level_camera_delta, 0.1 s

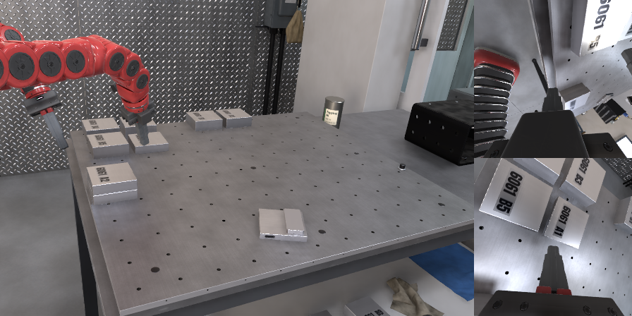R -233 471 1121, 4 90 43, 72 -33 62, 0. L -424 453 1016, 48 82 -33, 85 -34 40, 0. Camera 525, 3 41 91, 100 -7 0

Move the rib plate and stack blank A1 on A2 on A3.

R488500547514492483501 L499499501500500499500
